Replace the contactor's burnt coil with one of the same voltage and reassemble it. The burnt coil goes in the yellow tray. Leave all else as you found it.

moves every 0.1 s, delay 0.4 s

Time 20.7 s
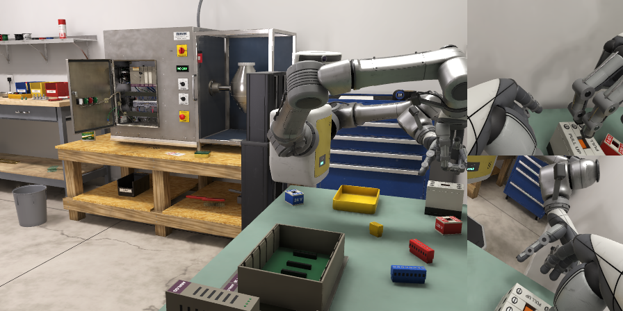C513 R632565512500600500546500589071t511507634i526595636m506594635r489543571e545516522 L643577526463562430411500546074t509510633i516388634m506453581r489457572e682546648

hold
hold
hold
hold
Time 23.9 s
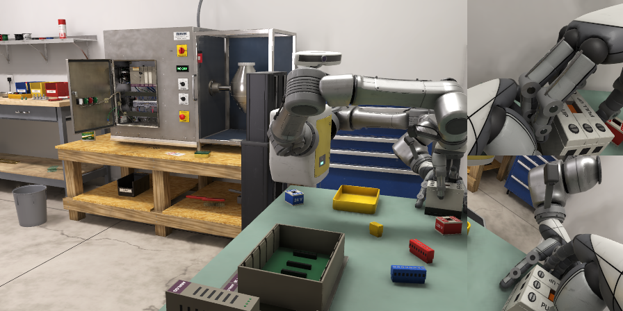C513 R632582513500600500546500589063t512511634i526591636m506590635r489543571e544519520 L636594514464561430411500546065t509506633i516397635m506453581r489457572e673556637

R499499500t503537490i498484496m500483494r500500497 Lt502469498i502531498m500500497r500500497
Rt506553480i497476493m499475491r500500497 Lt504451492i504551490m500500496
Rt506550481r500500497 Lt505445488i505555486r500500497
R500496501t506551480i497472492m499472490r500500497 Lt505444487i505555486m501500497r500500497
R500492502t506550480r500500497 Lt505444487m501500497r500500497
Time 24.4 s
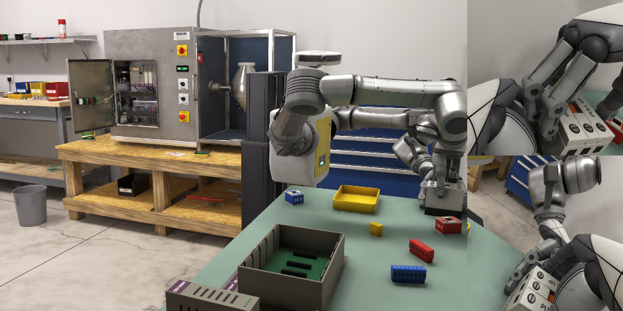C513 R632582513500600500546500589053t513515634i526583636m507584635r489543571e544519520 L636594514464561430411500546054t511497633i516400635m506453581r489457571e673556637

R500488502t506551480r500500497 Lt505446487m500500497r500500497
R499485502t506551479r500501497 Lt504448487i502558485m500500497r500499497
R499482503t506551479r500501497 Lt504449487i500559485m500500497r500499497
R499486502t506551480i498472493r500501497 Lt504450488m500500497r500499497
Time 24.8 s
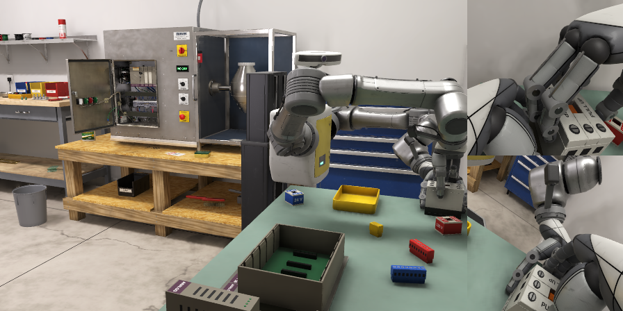C513 R632582512500600500546500589049t513518634i525583636m506584635r489543567e544519520 L636594514464561430411500546052t511495634i516402635m506453576r489457568e673556637

R500485501t506551480r500501498 Lt504451488m500500497r500499497
R500482501t506551480r500501498 Lt505451488i497560485m500500497
R499478502t506551480r500502499 Lt505450488m500499497r500499499
R499475502t506551480 Lt506450488r500498499
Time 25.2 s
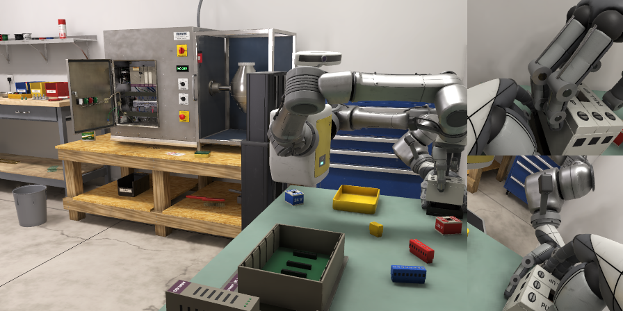C513 R632577513500600499547500588049t513518634i525583635m507583635r489544563e544518520 L637594514464562430411500546050t512492634i518399634m507453573r489456564e673556637

R499480501t506551480 Lt506450488i506560487
R500490501t506551480 Lt506450488
Rt506551480 Lt505451488
Rt506551480 Lt505451488i504561486
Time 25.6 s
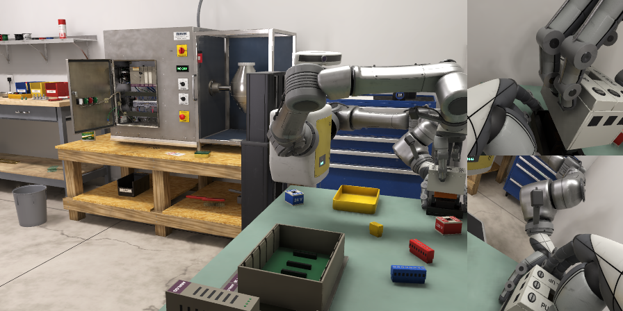C513 R632570512500600500547500589049t513518634i527583635m507583635r489546561e544517521 L637594514464562430411499546050t512492634i516399634m507452569r489455561e673556637

Rt506551480 Lt505451488
R491498498t505545484i497476494m499476492r500500499 Lt502474498i499533499
R477497490t504539488i497479495m499479494 Lt500501500i498500500
R464496483t503535490i497482496m499481495 Li498499500
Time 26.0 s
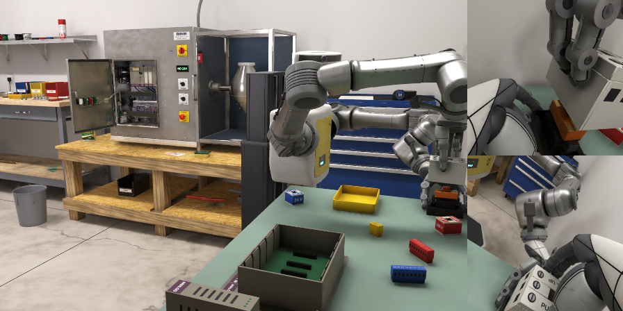C513 R632565512500600500546500589049t513518634i527583635m507583635r489547561e544515522 L637594514464561430411500546051t512492634i519399634m507452568r489453560e673556637

R456496478499500499500t503532492i498483497m499483496
R453499477t503530493i498484497m499484496 Lt500499500i501500500
R453506477t503529494i498485498 Lt500501500i501500500
R462520482t503528494m499485496 L499495500t499505500i501497500m500500501
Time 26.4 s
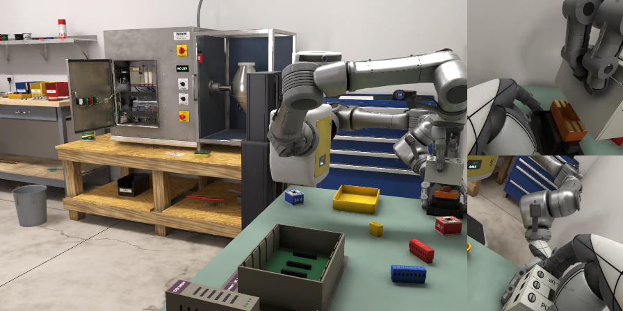C513 R628565510500600500546500589050t513517634i526583635m508583635r489547560e540516521 L637594514464561430411499545052t511493634i518399634m507452568r489453560e673556637

R478536490t503527494i499486497m499486496 L499488498500501499500t499509499i500496501m500501506r500502505
R491542497t503527494i499487497 L499482496t498510499i498494501
R497536500t503526495i499487498 L499481496499501500500t499508500i498495501m500500506r500501506
R499527501t503526495 L499481497499501500500t501494501i498509501m500500508r500502508
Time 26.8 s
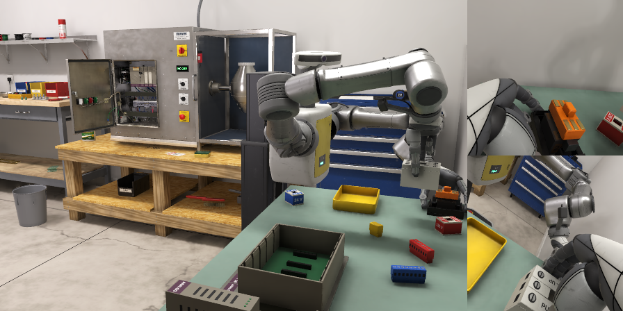C513 R608566500501600499547500588050t513517634i526583635m507583636r489547560e525523519 L637594514464562430411500546054t511493634i518395634m507452568r489453560e674556637

R499519502t503526495m499487497 L499482497500501500500t501492501i499513501
R499510502t503526495i499488498 L499486498500501499500t501495500
R499503501t503526495 Lt501497500i500502500r500500501
Rt503526495 Li500503500
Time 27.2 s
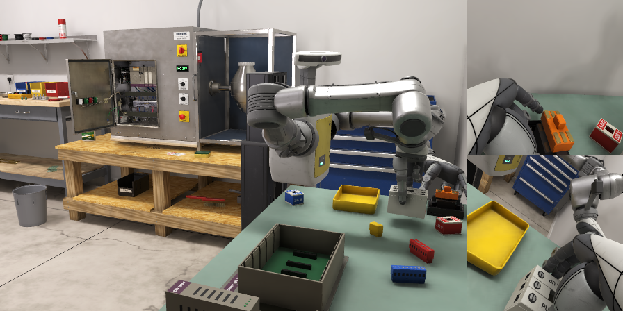C513 R602582497501600499546501589050t513516634i526583635m507583635r489547560e520528519 L636589512463562430412500547068t510504633i517388634m507453574r489455565e672553636

Rt503526495 Lt500494500i500506500m500500499r500500499
R499501501t501513498i499494499m500494498 Lt500499500i500500499m499500500r500500499
Rt500500501i500500501m500499500 Lt501497500i500501500r501500500
Rt500499500i500501500m500501500 Lt501495500i500503500r500500501
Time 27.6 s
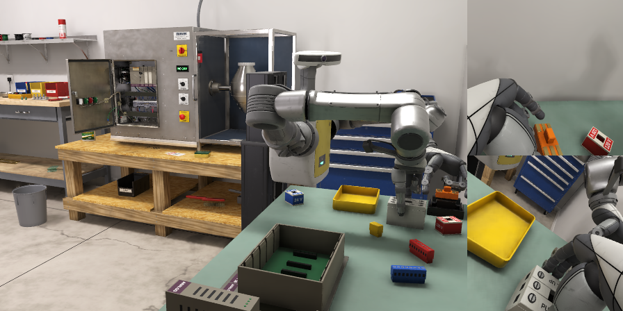C513 R602588497501600499546501589050t513516634i526583636m506583635r489547560e520529518 L636583511463562431412501548055t511497634i516401636m507453580r489457572e671549636

Lt501491500i500508500
Rt500500499i500501499m500501500 Lt502490500i500510500m501500500
Ri500501500m500501500 Lt502490500i500511500
Rt499496500i500506500m500505500r500500501 Lt502491500i500511500
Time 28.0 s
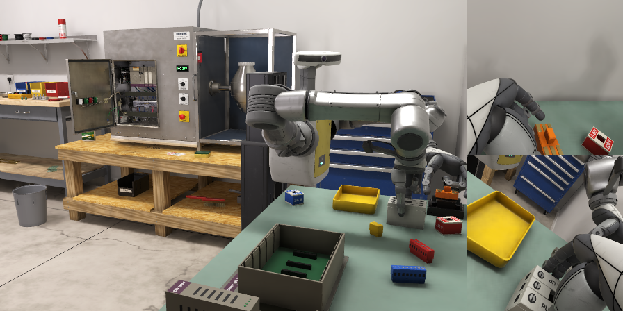C513 R602588497501600499546501589053t513514634i526583636m506583635r489547560e520529518 L636583511463562431412501548049t511493634i516403635m506453580r490457571e671550636

Rt499493500i500508500m500508500r500498505 Lt501492500i500506500
Rt499492500i500510500m500510500r500499507 Lt500496499i501507499m500500499r500500498
Rt499495500r500499506 Lt500487497i502515497m500500496r500500497
Rt500498500r500499506 Lt501481496i503522495r500500497
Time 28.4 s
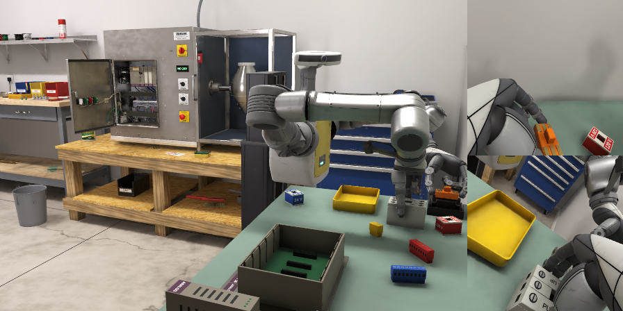C513 R602588497501600499546501589056t513513634i526585636m506585635r489547560e520529518 L636583511463562431412501548032t513482634i516415635m507453580r489457572e671550636

Rr500498505 Lt501480496i502520496m500500497r500500497
Lt502477495i502523495m500500497r500500497
Lt502476495m500500497r500500497
Lt502477495m500500497r500500497
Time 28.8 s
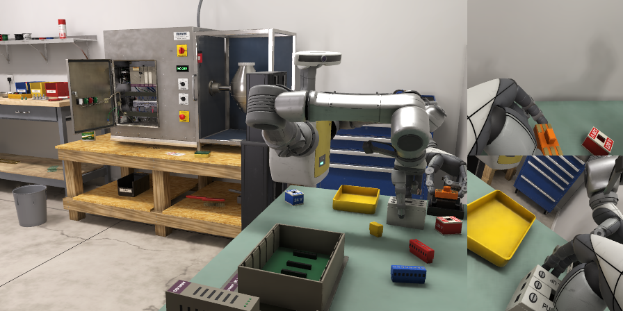C513 R602588497501600499546501589073t511506634i526595636m506595635r489545567e520529518 L636583511463562431412501548030t513481634i517418635m507453578r489457570e671550636

Lt502477495m500500497r500499497
R500494502 Lt502477495m500500497r500499497
R500486502 Lt502477495m500500497r500499497
R499478502 Lt502477495m500500497r500499497
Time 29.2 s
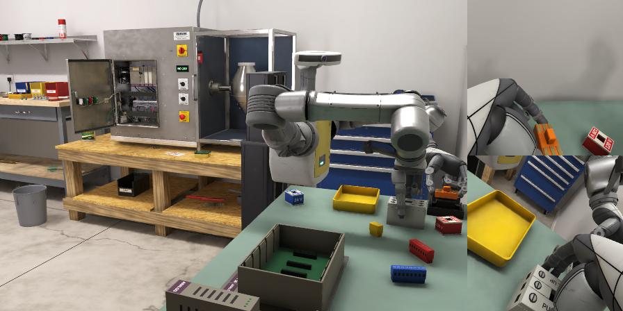C513 R602588497501600499546501589074t511506634i526596636m506596635r489543571e520529518 L636583511463562431412501548029t513481634i517418635m507453574r489457566e671550636

R499472502 Lt502477495m500499497
R504470503t501505500i500497500m500497500 L499493502t502477495r500499499
R510471506t501508500i500494500m500493500 L500483503t502477495r500498499
R517476509t502511501i500491500m500490500 L503478509t502477495
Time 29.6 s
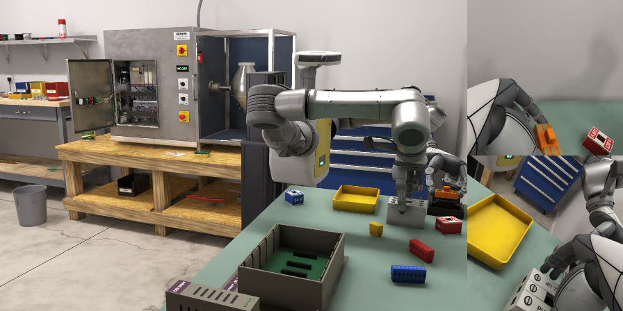C513 R602585497501600499546501589074t511506634i526596636m506596635r489543571e520528518 L636583511463562431412501548029t513481634i517418635m507453570r489455562e671550636

R524484512t501505500i500496500m500495500 L508480519t502477495
R529491513t501504500i500496500m500495500 L514485530t502477495
R530496513500501500500t500501500m500498500 L519489539t502477495
R530498513t500509499i499495499m500495499r500500498 L521491543t502477495
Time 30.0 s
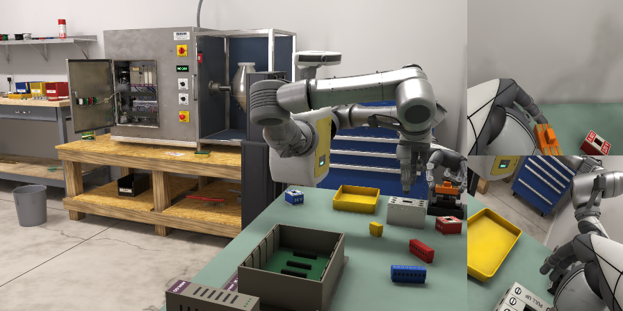C513 R605572498501600499546501589064t512511634i526591636m506591635r489543571e521526519 L636579512463562431412501548030t513481634i517418635m507452568r489454560e671548636

R530498514500501500500t500501500i500498500m500499500r500500501 L520492543t502477495
R529498514t500506499i499496499m500497499r500501500 L517493537t502477495
R528498513t499497500i500501500m500501500r500500501 L512495528t502477495
R524503511501500499500 L507497518t502477495
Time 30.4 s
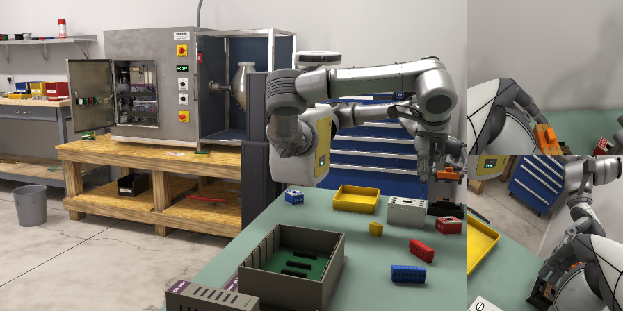C513 R618569503500600499547501588054t513516634i526586636m506585635r489543571e532520520 L643573525463562430412501548030t513481634i517418635m507452568r489453560e680544646

R519508509501501499500 Lt502477495
R512511506 Lt502477495
R505512503 Lt502477495
R501508503 Lt502477495
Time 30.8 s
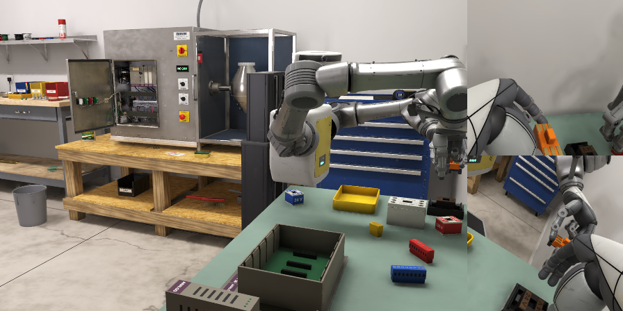C513 R631569508500600499548501588047t514520633i525584635m506583635r489544571e543515522 L650571539463562430412501548030t513481634i517418635m507452568r489453560e689542661

R499503502 Lt502477495
Lt502477495
Lt502477495
Lt502477495
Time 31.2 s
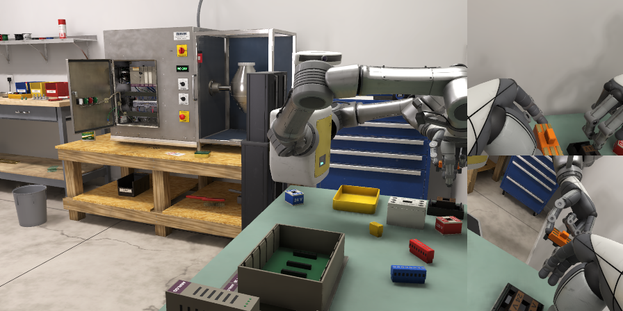C513 R636575510500600500548500588051t513518634i525585635m506584635r489543571e549515522 L651571539463562431412501548030t513481634i517418635m507452568r489453560e689542662

R500505502500499500500 Lt502477495
R500516502500498501500 Lt502477495
R501522502499498501500 Lt502477495
R500521501 Lt502477495
R499518501 Lt502477495
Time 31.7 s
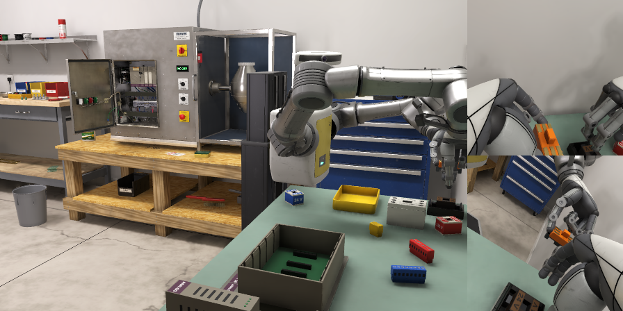C513 R636575510500600500548500588051t513518634i525585635m506584635r489543571e549516522 L651571540463562431412501548030t513481634i517418635m507452568r489453560e689542662

R499516502 Lt502477495
R499512502 Lt502477495
Lt502477495
R499500501 Lt502477495
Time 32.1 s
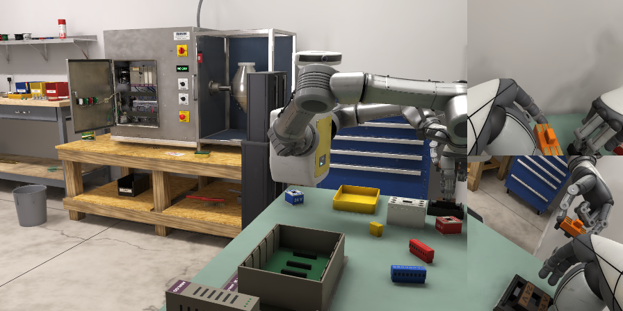C513 R636585510499600500546501589051t513518634i525585635m506584635r489543571e551517521 L651571540463562431412501548030t514481634i517418635m507452568r489453560e689542662

Rt500501500i500499500m500499500 Lt502477495
Rt501505500i500495500m500495500 Lt502477495
Rt501508500i500492500m500492500 Lt502477495
Rt502511500i500489500m500490500 Lt502477495
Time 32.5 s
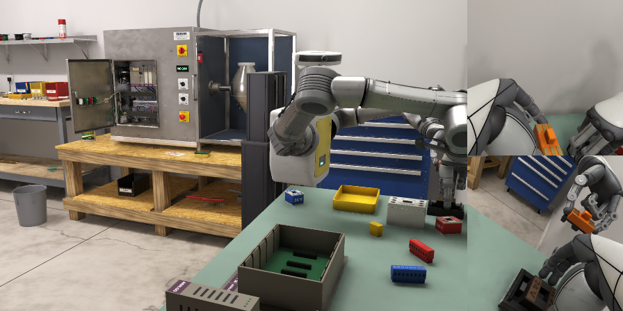C513 R636589510499600500546501589051t513518634i525585635m506584635r489543571e551519520 L651571540463562431412501548030t513481634i517418635m507452568r489453560e689542662

Rt502510500i500489500m500490500 Lt502477495
Rt500501500i500499500m500499500 Lt502477495
Rt500508498i499498499m500497498r500500498 Lt502477495
Rt501517495i499495498m500494497r500500497 Lt502477495
R499497501t501519495i499492498m500492497r500500497 Lt502477495
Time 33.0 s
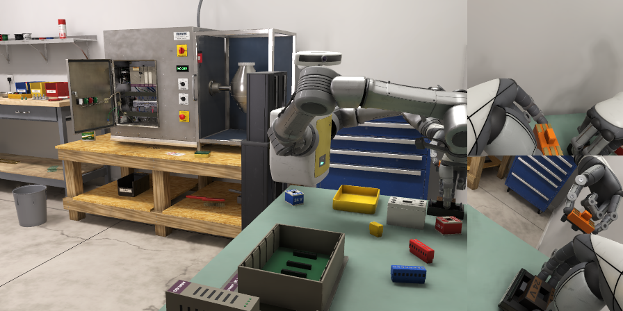C513 R636589510499600500546501589034t515526634i526576635m506576635r489543571e551519520 L651571540463562431412501548030t514481634i517418635m507452568r489453560e689542662

R500489502t501519495i499490498m500489497r500500497 Lt502477495
R500479502t501518495i499489498r500500497 Lt502477495
R499470502t501519495r500500497 Lt502477495
R499465502t501519495i499490498r500501497 Lt502477495
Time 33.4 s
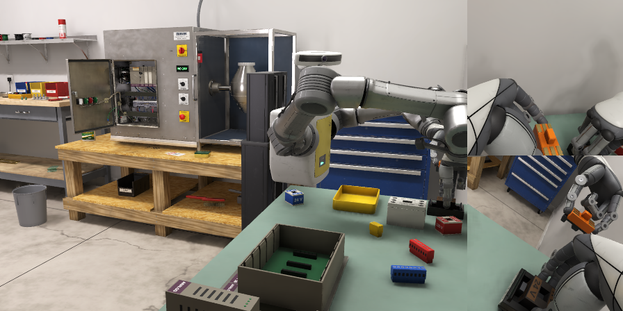C513 R636589510499600500546501589032t515528633i525576635m507575635r489543569e551519520 L651571539463562431412501548030t514481634i517418635m507452568r489453560e689542662

R500466502t501519495r500501497 Lt502477495
R500472501t501519495r500501497 Lt502477495
R500483501t501519495r500501497 Lt502477495
Rt501519495 Lt502477495
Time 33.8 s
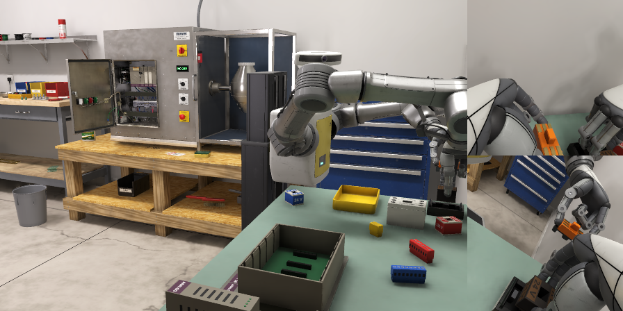C513 R636580510500600499546501589031t515528633i525575635m507575635r489543565e550517521 L651571540463562431412501548030t513481634i517418635m507452568r489453560e689542662

Rt501519495r500501499 Lt502477495
Rt501519495r500502499 Lt502477495
R499499502t501519495 Lt502477495
Rt501519495 Lt502477495
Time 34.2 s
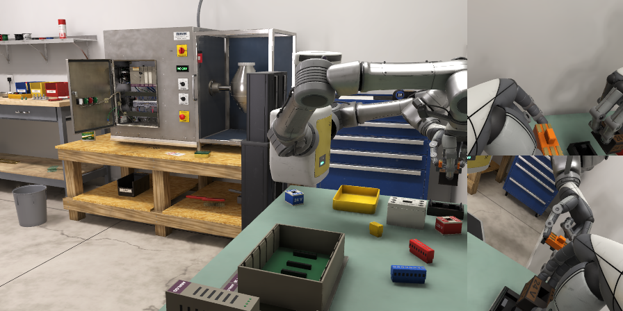C513 R636570510500600499546501589031t515527634i525574635m507574635r489545561e550514523 L651571540463562431412501548030t513481634i517418635m507452568r489453560e689542662

R492499504t501519495 Lt502477495
R481499509500501500500t501519495 Lt502477495
R469498514500502499500t501519495 Lt502477495
R460498518501502499500t501519495 Lt502477495
R456498520501503500500t501519495 Lt502477495
R456499520500503501500t501519495 Lt502477495
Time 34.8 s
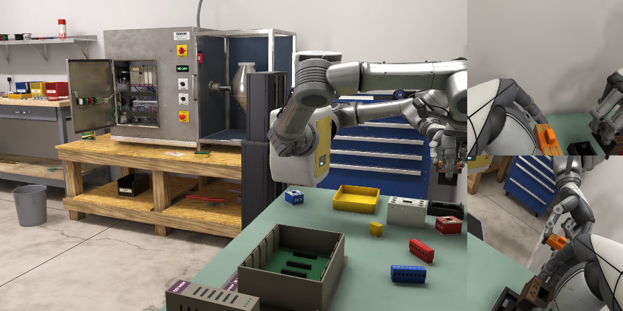C513 R635571511499600499546501589031t515527634i525574635m507574635r489547560e548514523 L651571540463562431412501548030t514481634i517418635m507452568r489453560e689542662

R456499521500503501500t501519495 Lt502477495
R455499521501503500500t501519495 Lt502477495
R456499520501503500500t501519495 Lt502477495
R458500518501503501500t501519495 Lt502477495
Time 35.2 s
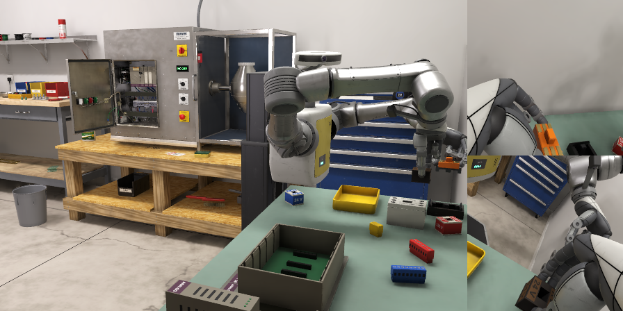C513 R619570518500600500550500587031t515527634i525574635m507574635r489547560e527520521 L651571540463562431412501548030t513481634i517418635m507452568r489453560e689542662

R465502516t501519495 Lt502477495
R475505512500501501500t501519495 Lt502477495
R485505507500501501500t501519495e487512504 Lt502477495
R493502504t501519495 Lt502477495
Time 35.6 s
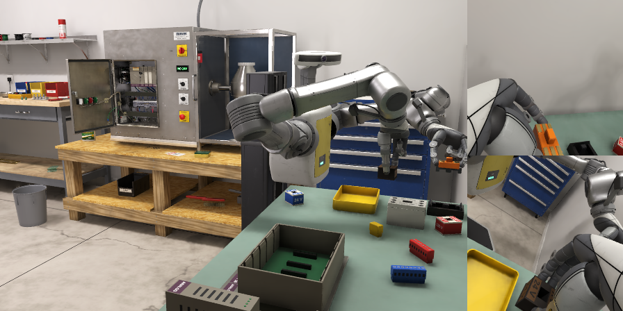C513 R600571527501600500554500584031t515527634i525574635m507574635r489547560e506538520 L651571540463562431412501548030t513481634i517418635m507452568r489453560e689542662

Rt501519495 Lt502477495
Rt501519495 Lt502477495
Rt501519495 Lt502477495
R497506502t501519495 Lt502477495
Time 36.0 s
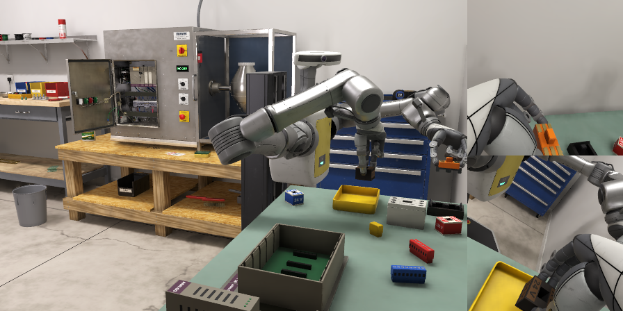C513 R589573531501600499556500583031t515527634i525574635m507574635r489547560e497550521 L651571540463562431412501548030t514481634i517418635m507452568r489453560e689542662

R494521503t501519495 Lt502477495
R494530503t501519495 Lt502477495
R496529503t501519495 Lt502477495
R498524502t501519495 Lt502477495
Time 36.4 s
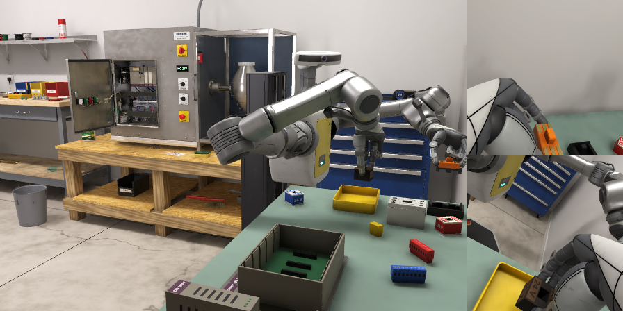C513 R588573532500600500556500583031t515527634i525574635m507574635r489547560e497550521 L651571540463562431412501548030t513481634i517418635m507452568r489453560e689542662

R499518502t501519495 Lt502477495
R499511502t500510498i500495499m500495499e497499502 Lt502477495
R499504501t500499500i500499500m500499500 Lt502477495
Ri500501500m500501500 Lt502477495
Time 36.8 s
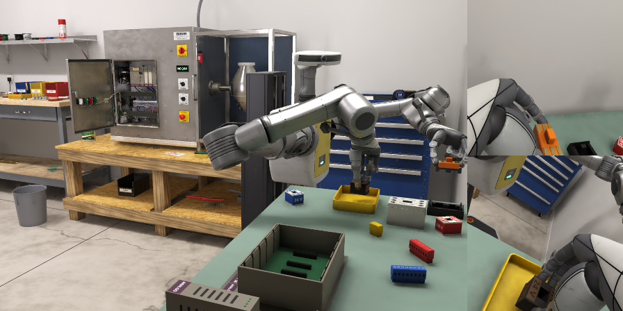C513 R586585533500600500556500583031t515527634i525574635m507574635r489547560e493556523 L651571539463562431412501548030t513481634i517418635m507452568r489453560e689542662

Lt502477495
Rt500500499i500501500m500501500 Lt502477495
Rt500499500i500502500m500501500 Lt502477495
Rt499495500i500506500m500505500 Lt502477495
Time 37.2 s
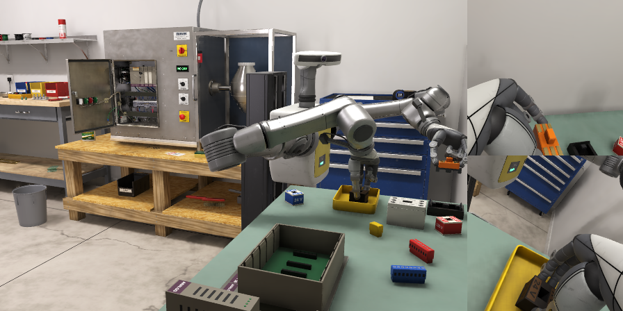C513 R586590533500600500556500583032t515527634i526575635m507575635r489547560e492557523 L651571540463562431412501548030t513481634i517418635m507452568r489453560e689542662

Rt499493501i500506500m500507500r500498505 Lt502477495
Rt499495500m500505500 Lt502477495
Rr500499506 Lt502477495
Rr500499506 Lt502477495
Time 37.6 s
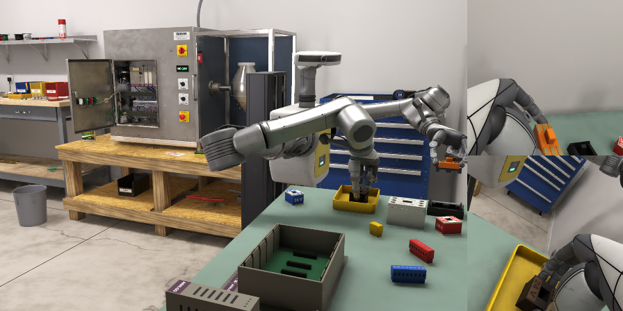C513 R586590533500600500556500583035t514525633i526576635m507576635r489547560e492557523 L651571539463562431412501548030t514481634i517418635m507452568r489453560e689542662

Rr500499505 Lt502477495
Rr500498504 Lt502477495
Rr500499502 Lt502477495
Lt502477495
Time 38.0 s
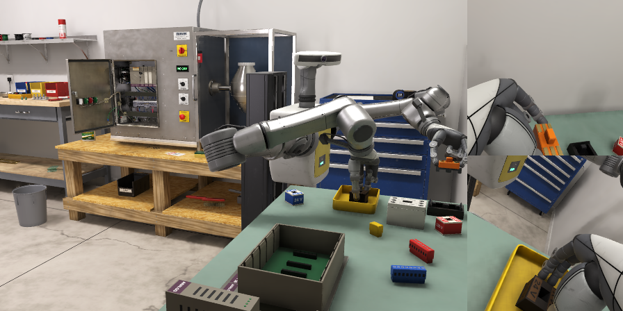C513 R586590533500600500556500583047t513519634i526582635m507582635r489545565e492557523 L651571540463562431412501548030t514481634i517418635m507452568r489453560e689542662

Lt502477495
Lt502477495
R499491502 Lt502477495
R499476502 Lt502477495
R494464502500501500500t499497501i500503500m500503500 Lt502477495
R486459502500503500500 Lt502477495
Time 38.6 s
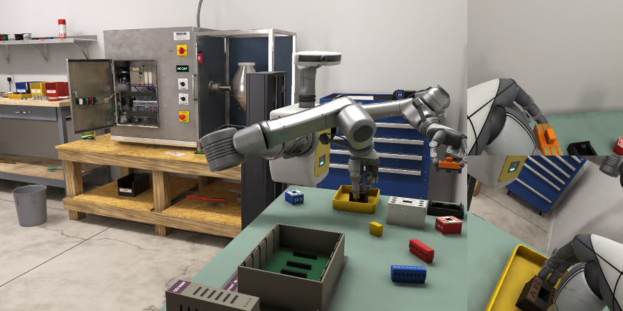C513 R586590533500600500556500583047t513519634i526582635m507582635r489543571e492557523 L651571540463562431412501548030t513481634i517418635m507452568r489453560e689542662

R476465502500507500500i500503500 Lt503477495
R468477503500513500500t500499500e481520511 Lt503477495
R461488504500517501500 Lt503477495
R455495504501518501500 Lt503477495
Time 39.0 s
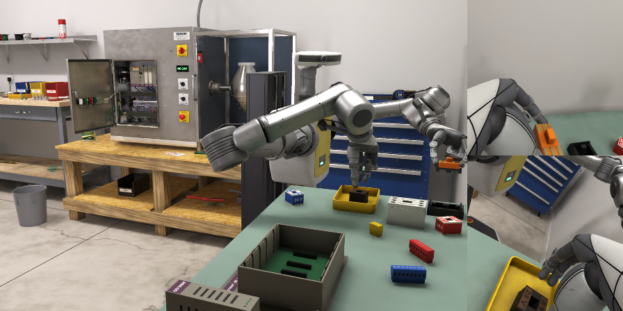C513 R584579533500600500557500582050t513518634i526584635m507584635r489543571e493556523 L651571540463562431412501548030t514481634i517418635m507452568r489453560e689542662

R453499504501518501500 Lt503477495
R453500504500518501500e471530529 Lt503477495
R457502504500517501500 Lt503477495
R463506504500516501500 Lt503477495
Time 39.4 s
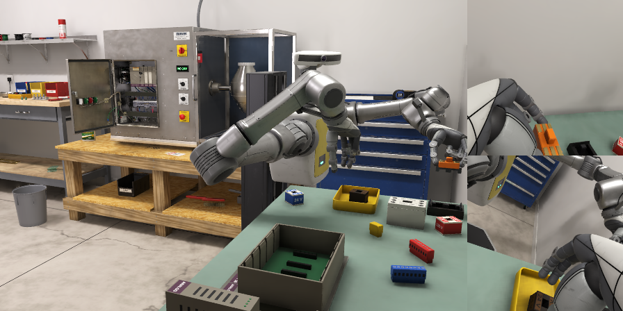C513 R570570534501600499572500569053t513516634i526586635m507585635r489543571e485565528 L651571540463562431412501548030t514481634i517418635m507452568r489453560e689542662

R473512503500511501500e482516526 Lt503477495
R483517502501505501500e482508525 Lt503477495
R491515502e486502519 Lt503477495
R496507502500500501500 Lt503477495
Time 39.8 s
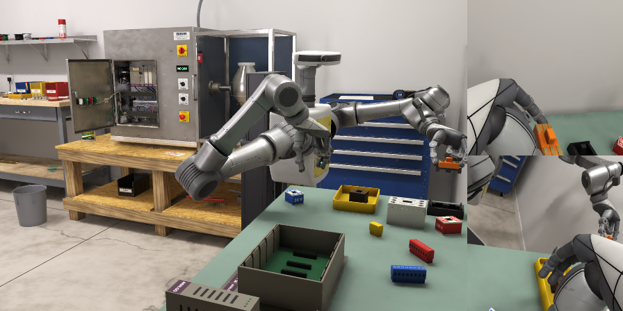C513 R551571536501600500588499548054t513516634i526586635m507585635r489543571e473580540 L651571540463562431412501548030t514481634i517418635m507452568r489453560e689542662

Lt503477495
R500499501 Lt503477495
Lt503477495
R497505500 Lt503477495
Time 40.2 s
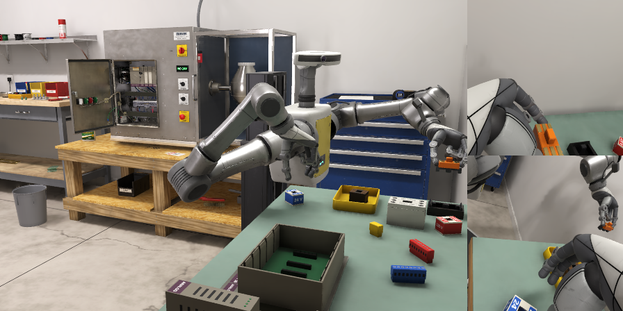C513 R544578536501600501591499541054t513516634i526586635m507585635r489543571e466585551 L651571540463562431412501548030t514481634i517418635m507452568r489453560e689542662

R494515499499501500500 Lt503477495
R493520499 Lt503477495
R495519500 Lt503477495
R497517501 Lt503477495
